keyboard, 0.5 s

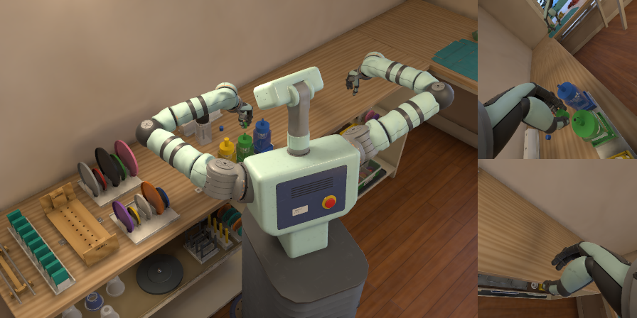R 453 1159 1661, 0 100 1, -23 -1 97, 30, tips 13 18 104, 20 61 105, 6 61 105. L 23 1172 1459, -1 100 0, -60 -1 -80, 9, tips 13 -27 104, 20 -48 106, 5 -50 105. Base. Camera 1361, 0 68 73, 100 0 0

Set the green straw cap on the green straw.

R> x1 L> d2 f9 s1 x9
